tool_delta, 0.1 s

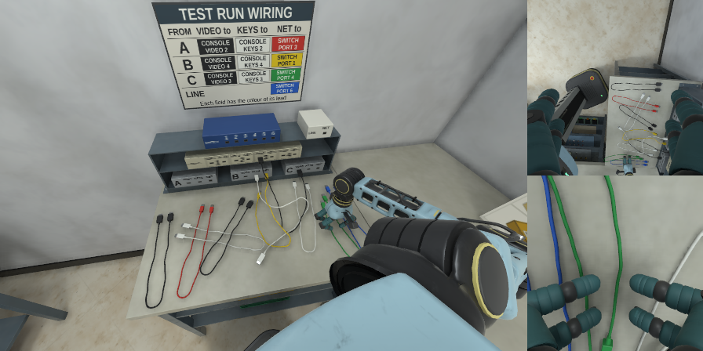R 253 630 369, 1 100 -7, -97 0 -22, 24, tips 19 -20 109, 19 20 109, -19 21 109, -19 -21 109. L -495 74 100, 0 100 0, -22 0 97, 112, tips 19 66 131, 19 -66 131, -19 -66 131, -19 66 131. Base. Head -38 45. Camera 648, 0 71 71, 100 0 0

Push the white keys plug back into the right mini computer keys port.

R500500496501501500499t500500500i500500500m500500500r500501500 L500500500
